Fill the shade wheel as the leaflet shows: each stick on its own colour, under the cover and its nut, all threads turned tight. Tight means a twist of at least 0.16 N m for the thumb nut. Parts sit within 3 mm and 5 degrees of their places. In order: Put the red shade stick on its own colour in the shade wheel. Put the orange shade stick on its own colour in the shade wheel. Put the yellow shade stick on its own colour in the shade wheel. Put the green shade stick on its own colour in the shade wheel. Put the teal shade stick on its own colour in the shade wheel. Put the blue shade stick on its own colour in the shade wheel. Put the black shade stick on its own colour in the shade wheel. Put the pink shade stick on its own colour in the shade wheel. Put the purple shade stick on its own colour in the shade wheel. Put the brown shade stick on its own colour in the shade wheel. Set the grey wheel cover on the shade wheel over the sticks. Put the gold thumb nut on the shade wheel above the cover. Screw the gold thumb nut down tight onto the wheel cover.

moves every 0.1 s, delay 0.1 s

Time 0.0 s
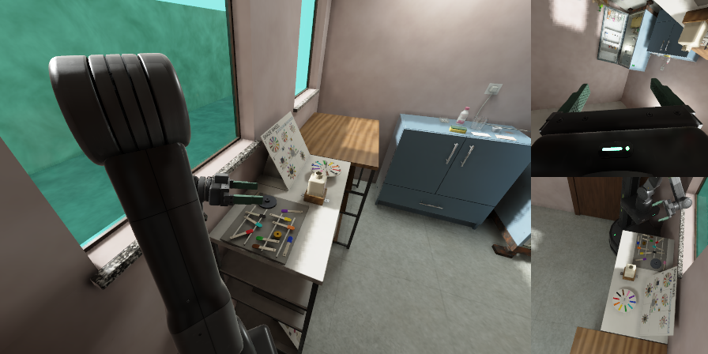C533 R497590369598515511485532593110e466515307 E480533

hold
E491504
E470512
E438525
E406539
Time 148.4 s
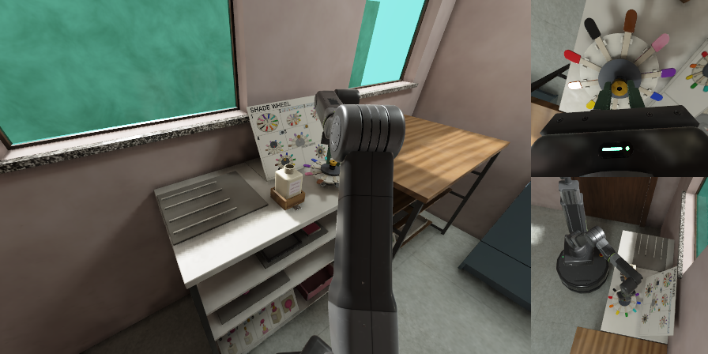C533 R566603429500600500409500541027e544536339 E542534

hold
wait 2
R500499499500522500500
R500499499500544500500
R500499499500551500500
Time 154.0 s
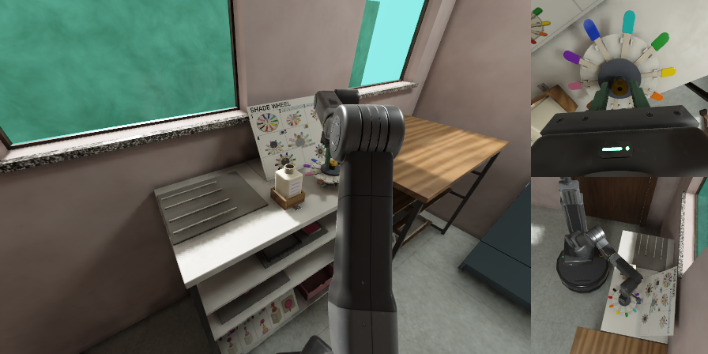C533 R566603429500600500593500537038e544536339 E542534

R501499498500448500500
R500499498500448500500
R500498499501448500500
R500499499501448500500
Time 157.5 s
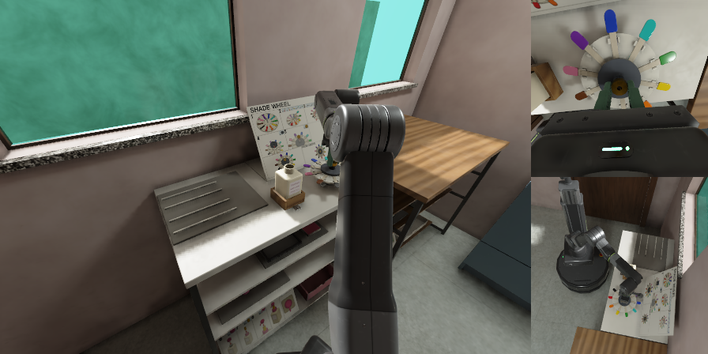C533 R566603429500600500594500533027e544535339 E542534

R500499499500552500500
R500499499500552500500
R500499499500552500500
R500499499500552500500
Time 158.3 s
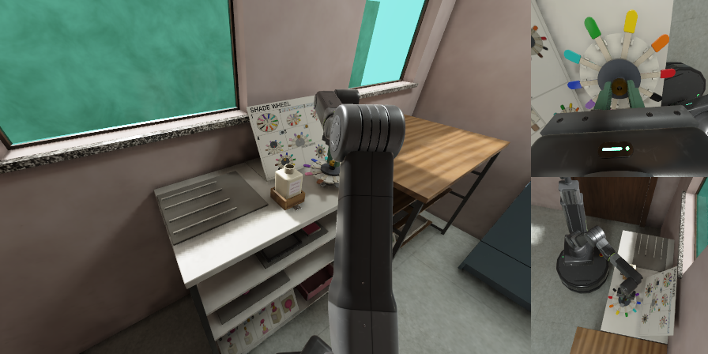C533 R566603429500600500533500406027e544535339 E542534

R500498499500552500500
R500498499500552500500
R500498499500552500500
R500498499500552500500
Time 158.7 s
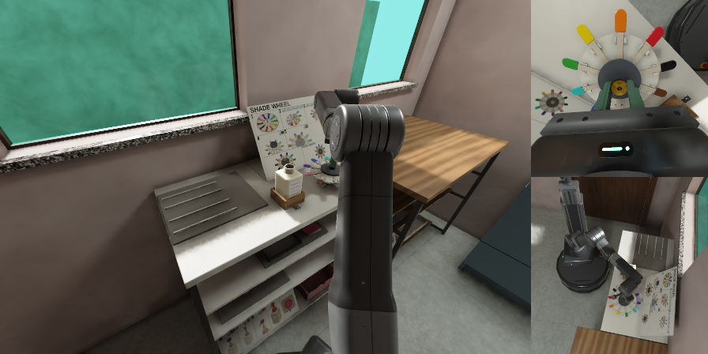C533 R566603429500600500456500410027e544536339 E542534

R500498499500552500500
R500498499500548500511
R500498499500530500500
R500498499500511500500
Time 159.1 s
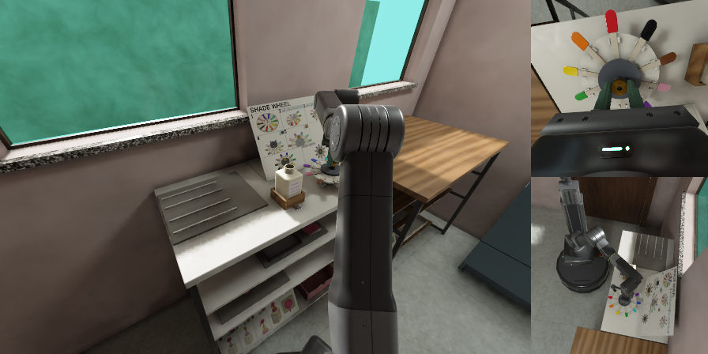C533 R566603429500600500408500461027e544536339 E542534

hold
hold
hold
hold
R500499498501478500500
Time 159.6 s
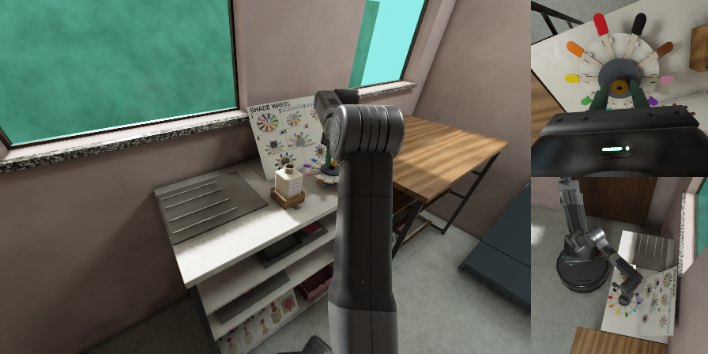C533 R566603429500600500406500465038e544536340 E542534

R500499498501456500500
R500499499500449500500
R500499499500448500500
R500499499500448500500
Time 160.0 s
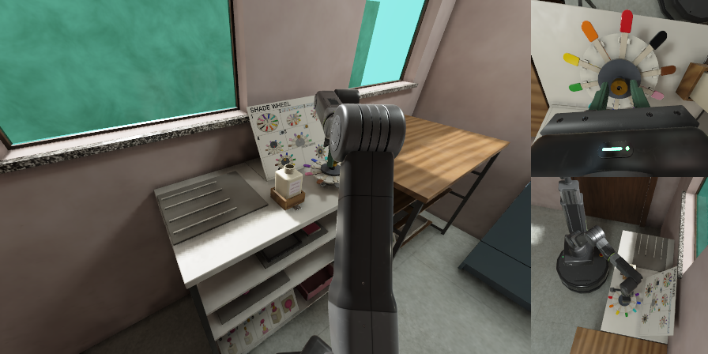C533 R566603429500600500444500417038e544535339 E542534

R500499499500448500500
R500499499500448500500
R500499499500448500500
R500499498500448500500
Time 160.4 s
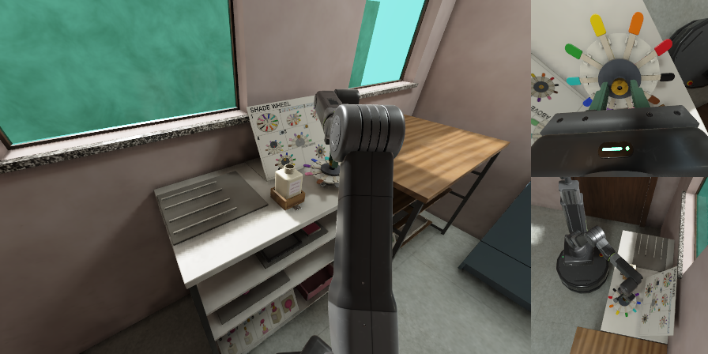C533 R566603429500600500519500402038e544535339 E542534

R500499499500448500500
R500499499500448500500
R500499499500448500500
R500499499500449500500
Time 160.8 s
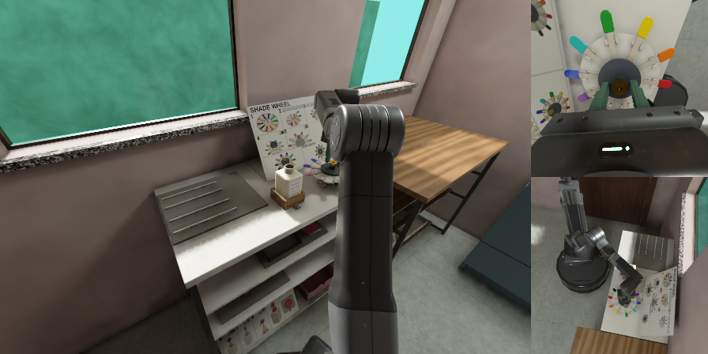C533 R566603429500600500583500444038e544536339 E542534

R500499499500449500500
R500499498500448500500
R500499498500448500500
R500499499500448500500
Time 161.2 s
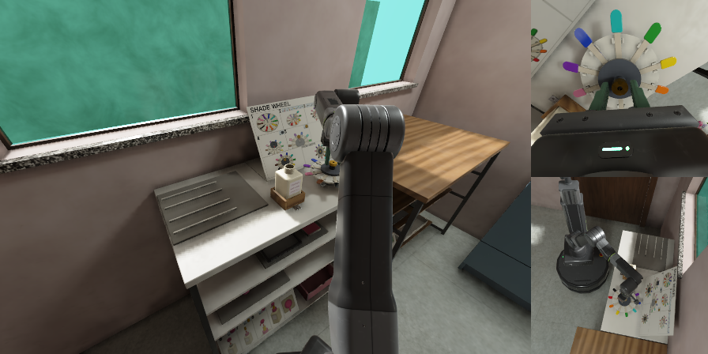C533 R566603429500600500598500519038e544536339 E542534

R500499499500448500500
R500499499501448500500
R501499499501448500500
R501499499500448500500
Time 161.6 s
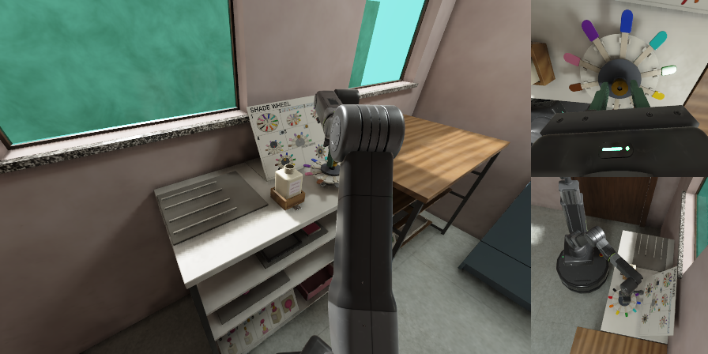C533 R566603429500600500556500583038e544535339 E542534

R500499499500448500500
R500499499500448500500
R500499498501448500500
R500499499501448500500
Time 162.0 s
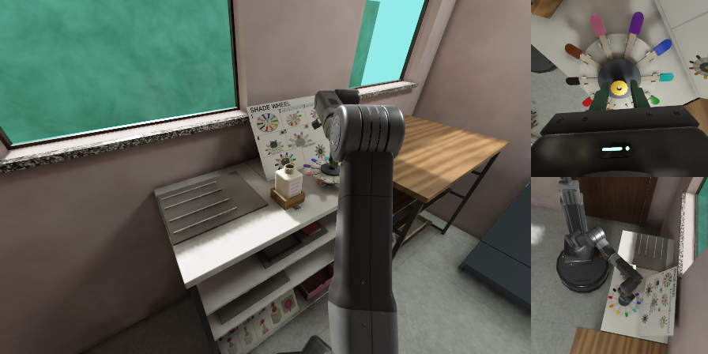C533 R566603429500600500481500598038e544536339 E542534

R500498499500449500500
R500499499500449500500
R500499499500452500500
R500499498501470500500
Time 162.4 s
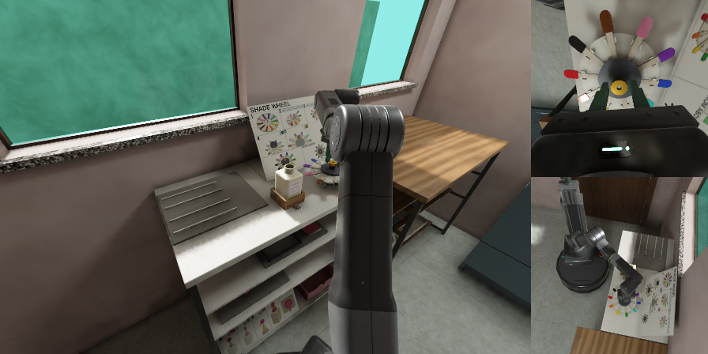C533 R566603429500600500418500557038e544536340 E542534

R500499499501489500500
R500499499500498500500
R500499499500500500462
hold
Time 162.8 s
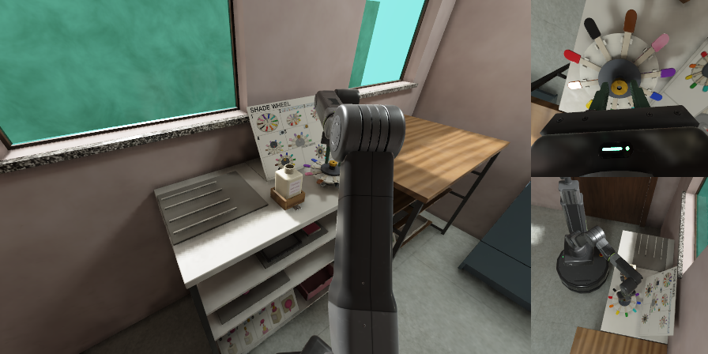C533 R566603429500600500409500541038e544536339 E542534

hold
hold
hold
hold
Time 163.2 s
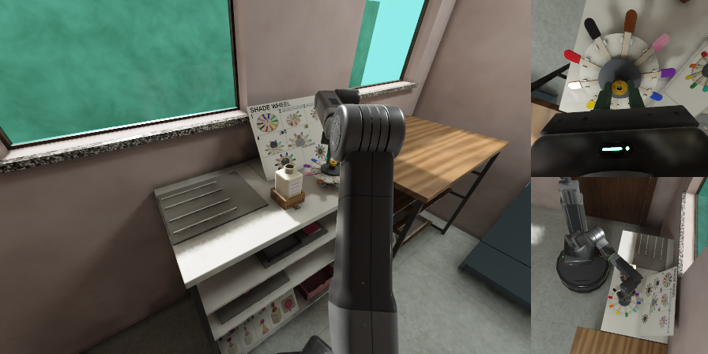C533 R566602429500600500409500541027e544535339 E542534

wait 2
R500499499500522500500
R500499499500544500500
R500499499500551500500
R500499499500552500500
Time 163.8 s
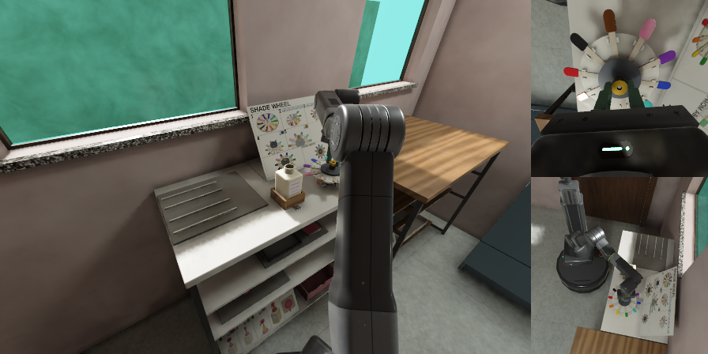C533 R566603429500600500441500581027e544535339 E542534

R500499499500552500500
R500499499500552500500
R500499499500552500500
R500499499500552500500
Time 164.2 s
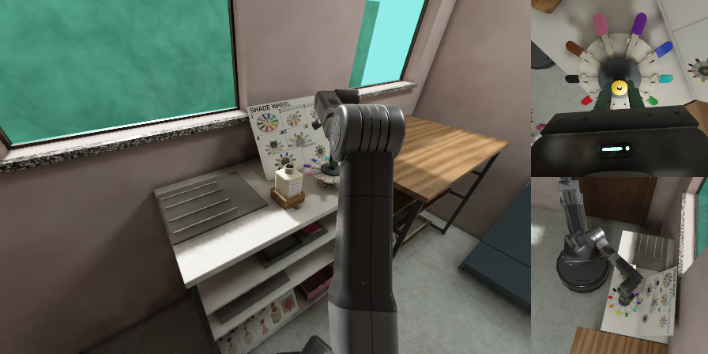C533 R566603429500600500516500599027e544535339 E542534

R500499499500552500500
R500499499500552500500
R500499499500552501500
R500499499500552501500
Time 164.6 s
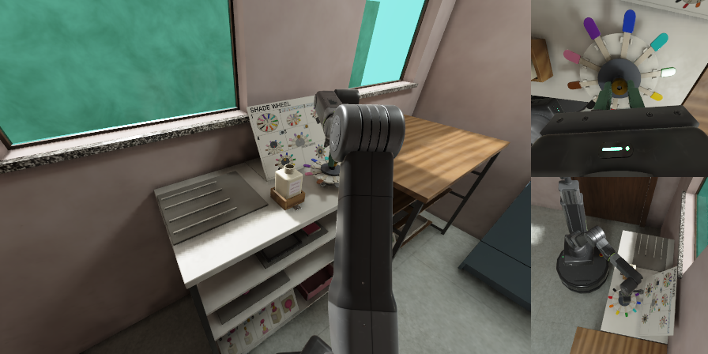C533 R566603429500600500581500559027e544535339 E542534

R500499499500552500500
R500499499500552500500
R500499499500552500500
R500499499500552500500
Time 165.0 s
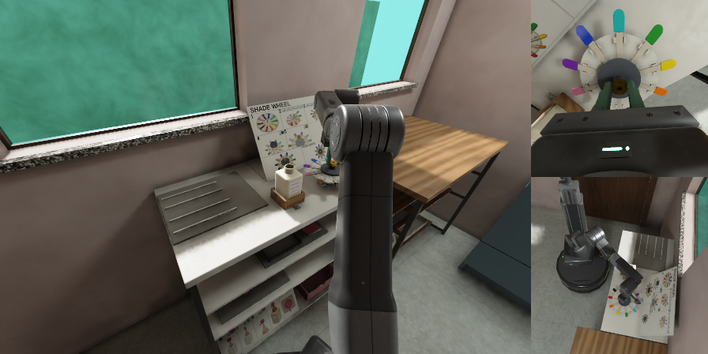C533 R566603429500600500599500484027e544536339 E542534

R500499499500552500500
R500499499500552500500
R500499499500552500500
R500499499500552500500
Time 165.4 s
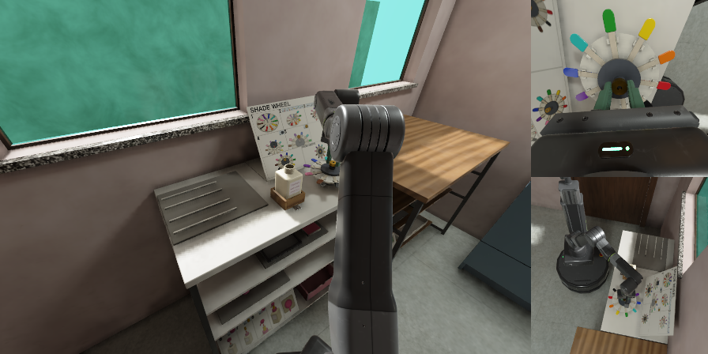C533 R566603429500600500559500419027e544536340 E542534

R500499499500552500500
R500499499500552500500
R500499499500552500500
R500499499500552500500
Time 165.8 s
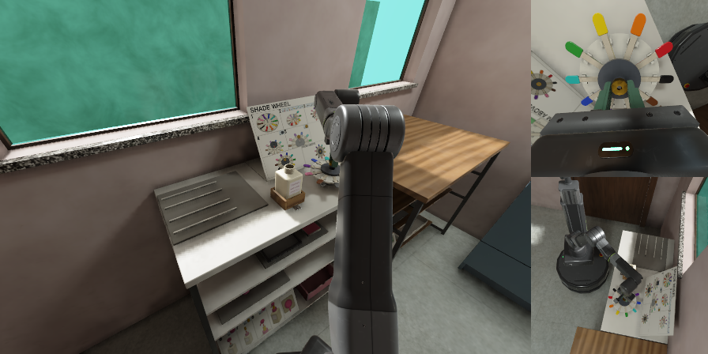C533 R566603429500600500484500401027e544536340 E542534

R500499499500552500500
R500498499500552500500
R500498499500552500500
R500498499500548500511
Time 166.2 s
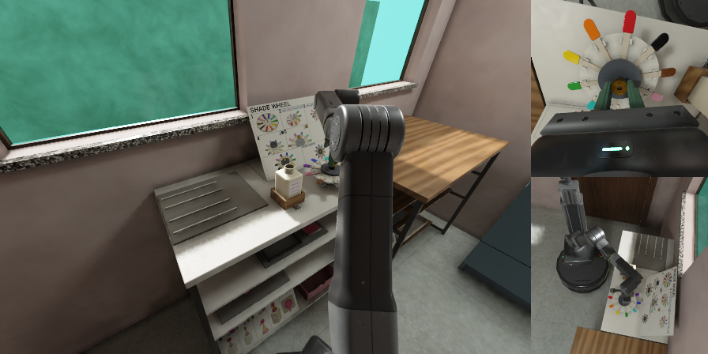C533 R566603429500600500419500441027e544536339 E542534

R500498499500530500500
hold
hold
R500500499500500500500
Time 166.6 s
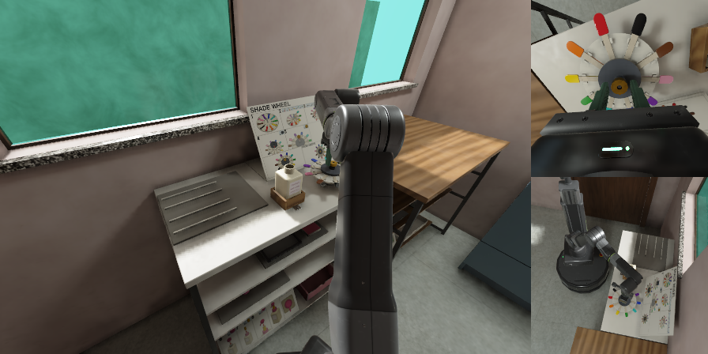C533 R566603429500600500406500465038e544536339 E542534

hold
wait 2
R500499498500478500500
R500499498500456500500
R500499499500449500500
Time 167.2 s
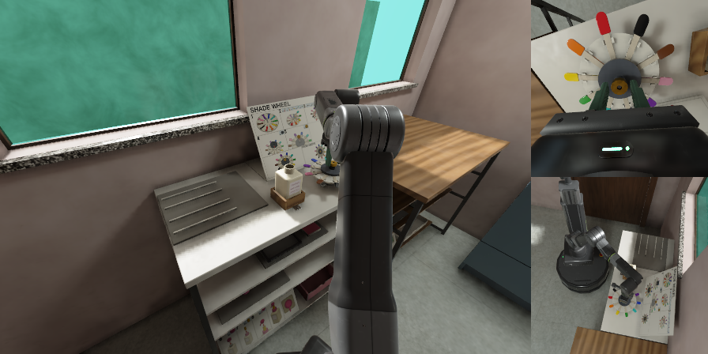C533 R566603429500600500417500445038e544536339 E542534

R500499499501449500500
R500499499501448500500
R500498499500448500500
R500499499500448500500
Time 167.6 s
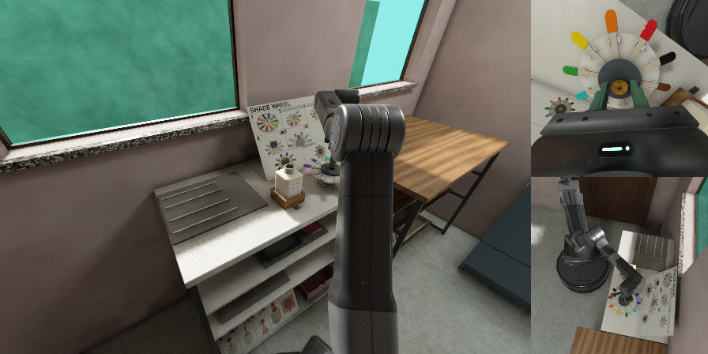C533 R566603429500600500480500402038e544535339 E542534

R500499499500448500500
R500499498500448500500
R500499499500448500500
R500499499500448500500
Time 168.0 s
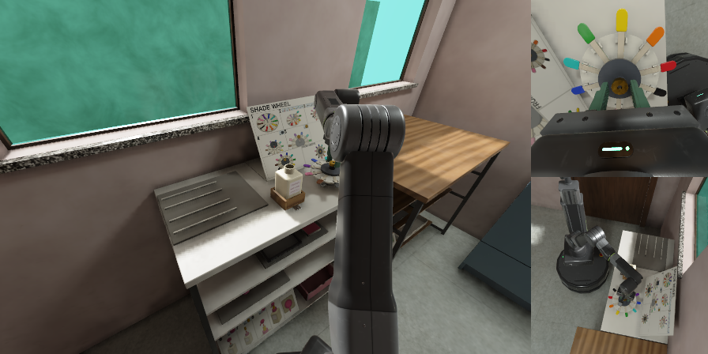C533 R566603429500600500555500416038e544535339 E542534

R500499499500448500500
R500499498500448500500
R500499499500448500500
R500499499500448500500
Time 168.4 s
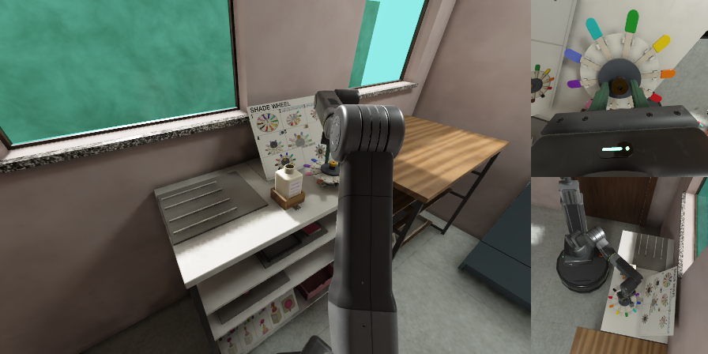C533 R566603429500600500598500480038e544536339 E542534

R500499499500448500500
R500499498501449500500
R501499499501449500500
R501499499500448500500
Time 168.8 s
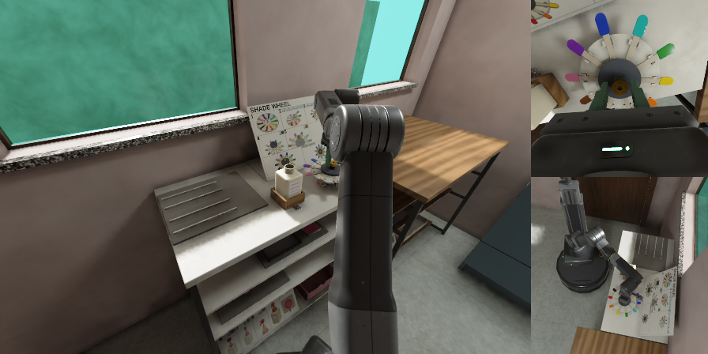C533 R566603429500600500584500555038e544535339 E542534

R500499499500451500500
R500499499500470500500
R500499498500490500500
R500499499
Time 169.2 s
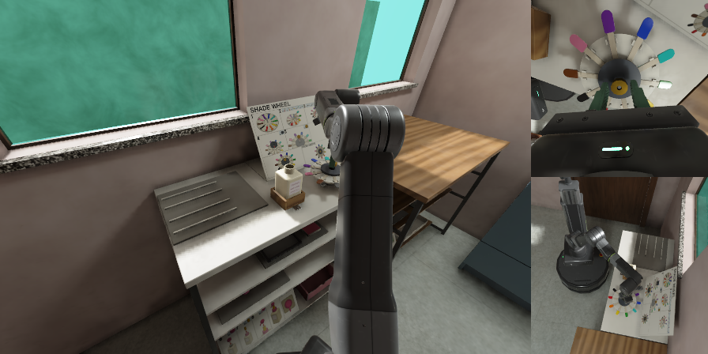C533 R566603429500600500542500591038e544536340 E542534

R500498499501500500462
hold
hold
hold
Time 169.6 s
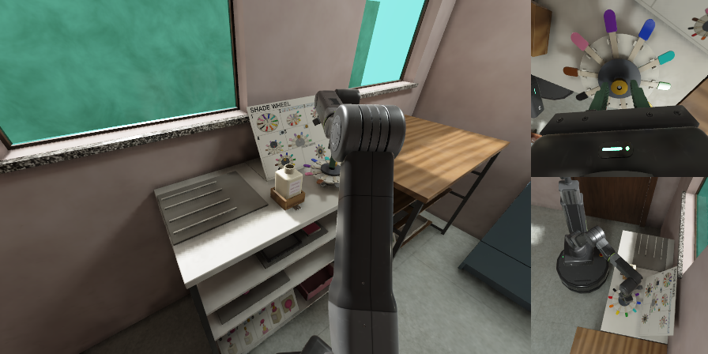C533 R566602429500600500541500591038e544535339 E542534

hold
hold
hold
hold
R500499499500521500500
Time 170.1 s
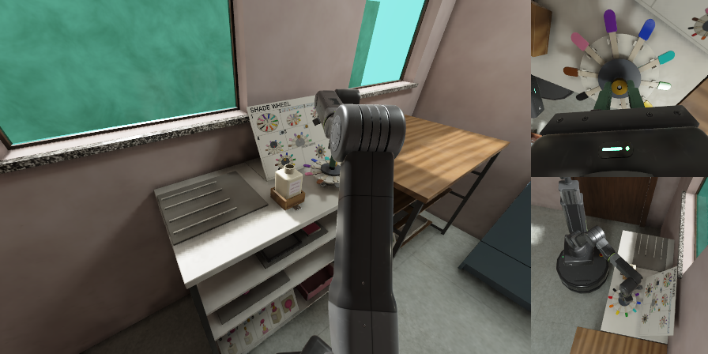C533 R566602429500600500541500591027e544535339 E542534

R500499499500541500500
R500499499500548500500
R500499499500549500500
R500499499500550500500
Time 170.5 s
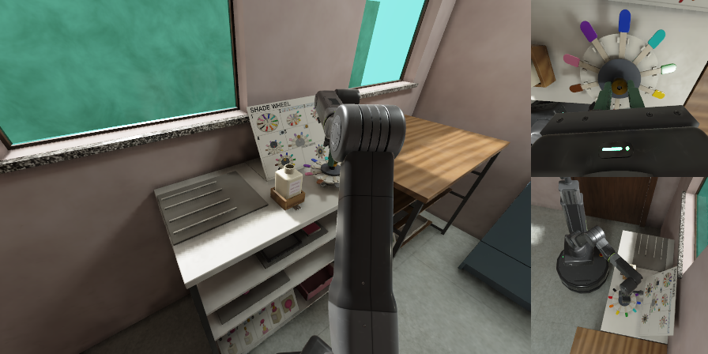C533 R566603429500600500584500554027e544535339 E542534

R500499499500549500500
R500499499500549500500
R500499499500549500500
R500499499500549500500
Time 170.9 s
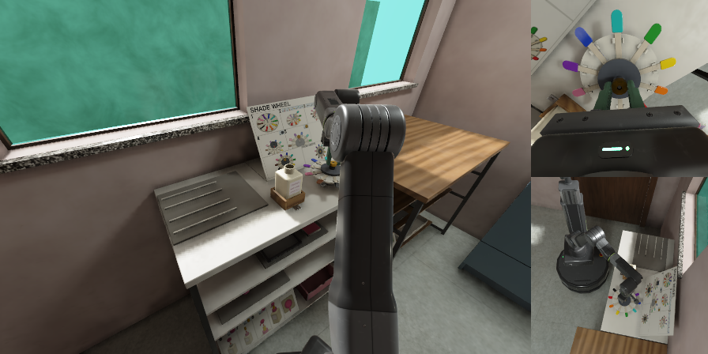C533 R566603429500600500598500482027e544535339 E542534

R500499499500549500500
R500499499500550501500
R500499499500550501500
R500499499500549500500
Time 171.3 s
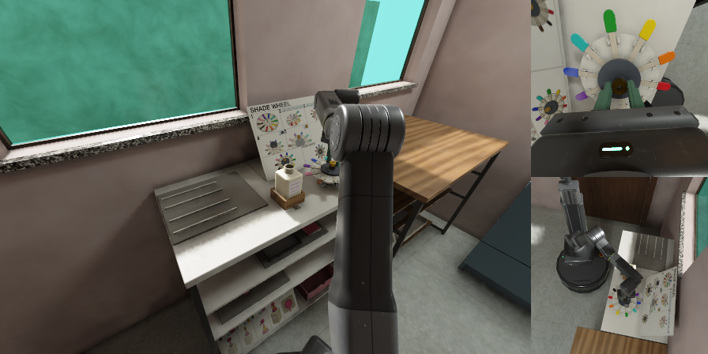C533 R566603429500600500560500420027e544535339 E542534

R500499499500549500500
R500499499500549501500
R500499499500549500500
R500499499500549500500
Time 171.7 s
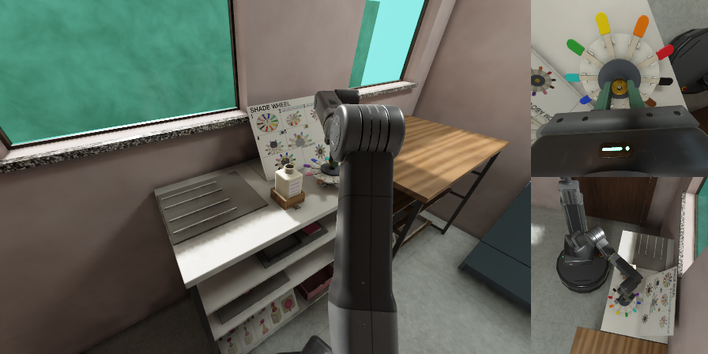C533 R566603429500600500490500400027e544536339 E542534

R500499499500546500500
R500499499500530500500
hold
hold
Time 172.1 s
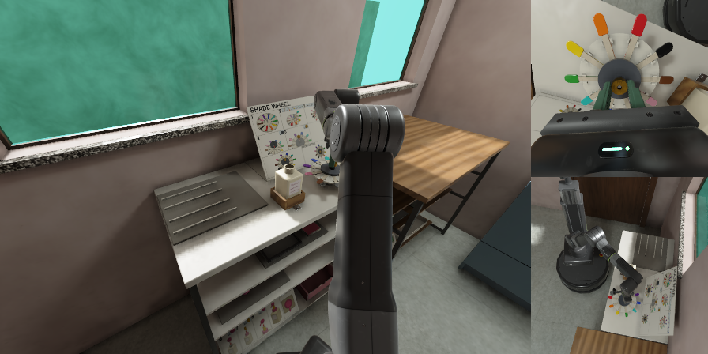C533 R566603429500600500442500418028e544536339 E542534

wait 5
R501499499500502500522
hold
hold
hold
hold
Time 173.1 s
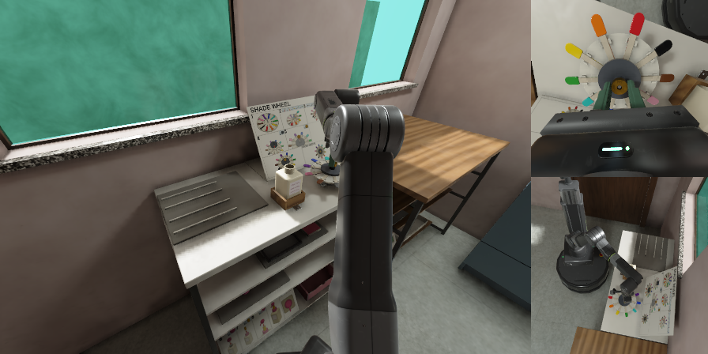C533 R566603429500600500442500419045e544536340 E542534

hold
R500497498
R500493498
R500485498
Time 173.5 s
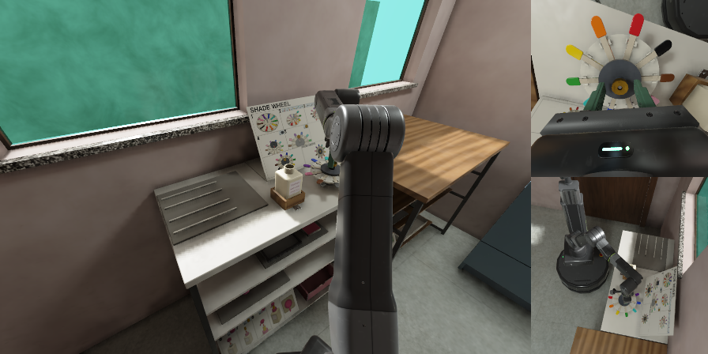C533 R566602429500600500441500419050e544536339 E542534

R499475497
R499467495
R498461492
R498460487
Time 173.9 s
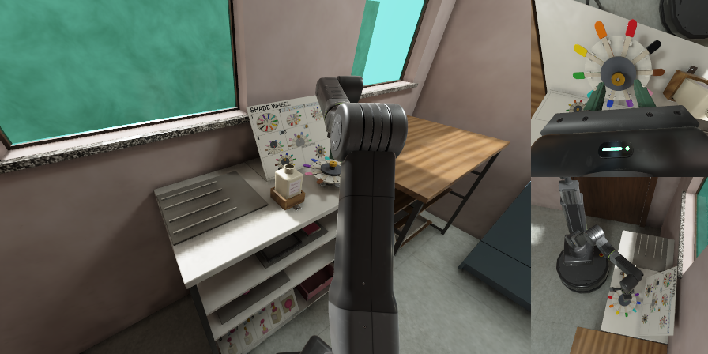C533 R566589427500600500441500419050e544534337 E542534

R497461482
R496466478
R495473476
R495482478
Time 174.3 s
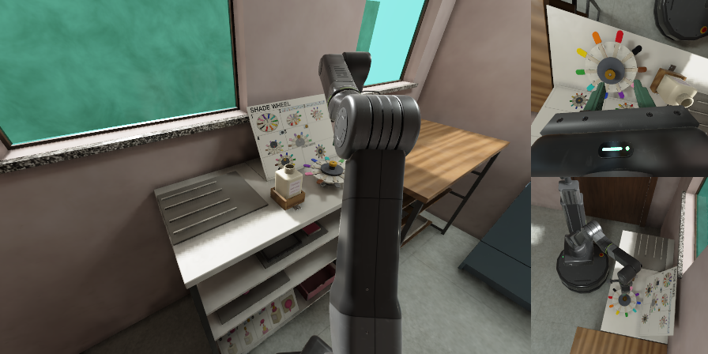C533 R564574419500600500441500419050e543528329 E542534

R496489484
R498495491
R499498495
R500499498
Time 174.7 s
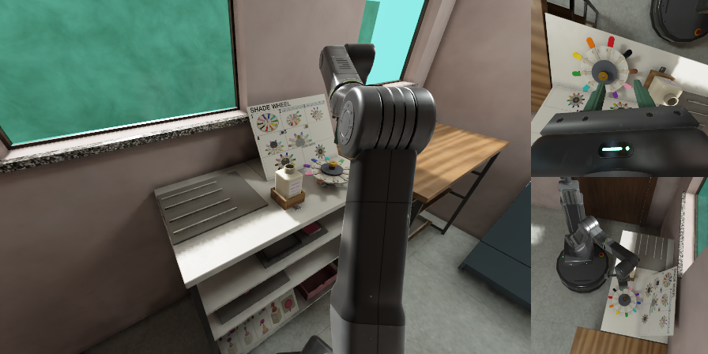C533 R563571414500600500441500419050e542526325 E542534

hold
hold
hold
hold
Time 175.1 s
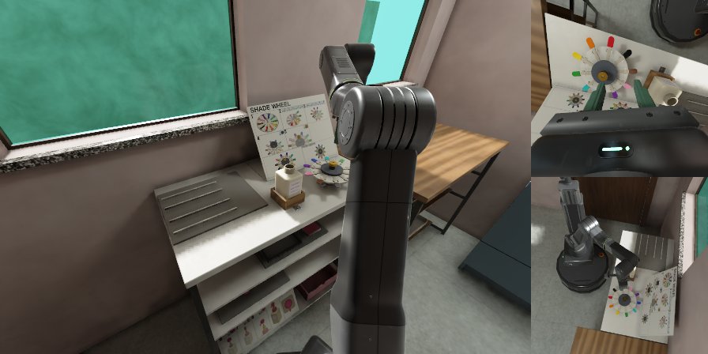C533 R563571414500600500441500419050e542526325 E542534

hold
hold
hold
